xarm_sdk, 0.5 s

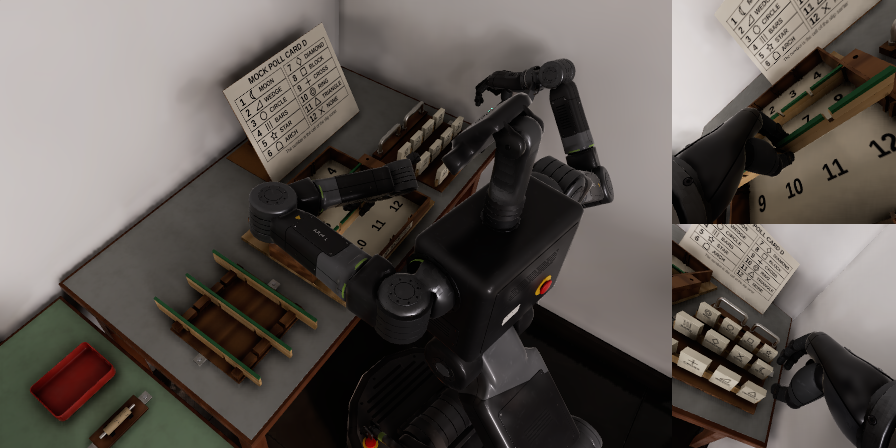R 401 -525 159, 24 5 -97, 95 19 25, 30, tips 15 24 124, 24 70 125, 6 69 125, -10 40 66, -22 39 60. L 397 -25 86, 2 2 -100, -97 -23 -3, 1, tips 16 -37 124, 23 -53 126, 6 -54 125, -10 -43 56, -22 -42 51. Base. Camera -261 634 1150, 48 -42 -77, -66 -75 1
right.set_servo_cartesian([401.5, -525.3, 159.2, 165.7, 0.0, 101.6])
right.set_gripper_position(266)
right.move_thumb(15.0, 24.2, 124.2)
right.move_index(23.6, 69.5, 125.4)
right.move_middle(6.0, 68.8, 125.3)
right.move_ring(-10.0, 40.3, 66.0)
right.move_little(-21.7, 39.3, 59.7)
left.set_servo_cartesian([396.5, -25.3, 85.6, -178.3, 1.0, -76.9])
left.set_gripper_position(12)
left.move_thumb(15.6, -37.2, 124.2)
left.move_index(23.5, -53.3, 125.7)
left.move_middle(5.8, -53.7, 124.6)
left.move_ring(-10.4, -43.1, 55.9)
left.move_little(-21.9, -41.7, 50.9)
base.move(0.0, 0.0, 0.0)

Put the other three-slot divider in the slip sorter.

right.set_gripper_position(268)
right.move_thumb(15.1, 23.6, 124.5)
right.move_index(23.6, 69.6, 125.4)
right.move_middle(6.0, 69.0, 125.4)
right.move_ring(-10.1, 39.9, 65.4)
right.move_little(-21.5, 39.4, 59.7)
left.set_servo_cartesian([395.5, -24.9, 73.5, -178.9, 1.8, -78.2])
left.set_gripper_position(0)
left.move_thumb(16.3, -50.2, 120.1)
left.move_index(21.5, -44.2, 121.9)
left.move_middle(5.4, -48.0, 121.9)
left.move_ring(-10.5, -43.4, 55.8)
left.move_little(-21.3, -41.2, 51.3)
base.move(-0.1, -0.2, 0.0)
